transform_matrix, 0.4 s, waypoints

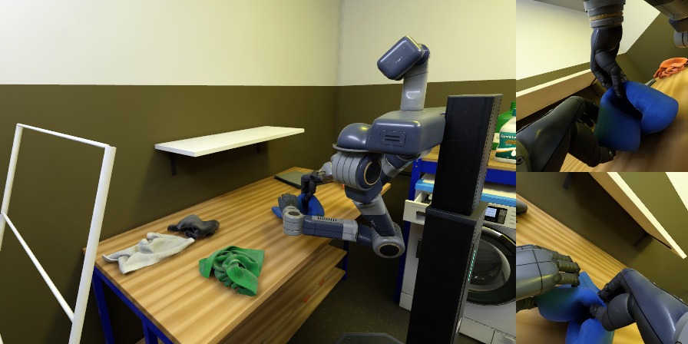R 415 -11 922, 25 -4 -97, 96 -13 26, 0, tips 23 34 123, 22 52 126, 3 46 125, -11 42 119, -28 49 109. L 432 68 878, 54 -51 -67, -48 46 -74, 51, tips 15 -14 125, 21 -79 125, 4 -80 126, -12 -79 121, -27 -82 109. Base. Camera -262 884 1354, 71 -65 -28, -68 -73 -3
right matrix: 0.138 0.957 0.254 0.415 0.990 -0.133 -0.036 -0.011 0.000 0.257 -0.966 0.922; gripper: 0.000; thumb: 0.023 0.034 0.123; index: 0.022 0.052 0.126; middle: 0.003 0.046 0.125; ring: -0.011 0.042 0.119; little: -0.028 0.049 0.109
left matrix: -0.692 -0.482 0.537 0.432 -0.722 0.463 -0.515 0.068 -0.001 -0.744 -0.668 0.878; gripper: 0.051; thumb: 0.015 -0.014 0.125; index: 0.021 -0.079 0.125; middle: 0.004 -0.080 0.126; ring: -0.012 -0.079 0.121; little: -0.027 -0.082 0.109
base: 0.000 0.000 0.000

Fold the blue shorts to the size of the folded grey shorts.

right matrix: 0.139 0.957 0.253 0.415 0.990 -0.134 -0.035 -0.010 0.000 0.256 -0.967 0.922; thumb: 0.022 0.074 0.101; index: 0.017 0.022 0.110; middle: 0.005 0.035 0.118; ring: -0.012 0.041 0.119
left matrix: -0.692 -0.482 0.537 0.414 -0.722 0.463 -0.515 0.088 -0.001 -0.744 -0.668 0.878; middle: 0.004 -0.080 0.125; ring: -0.012 -0.079 0.122
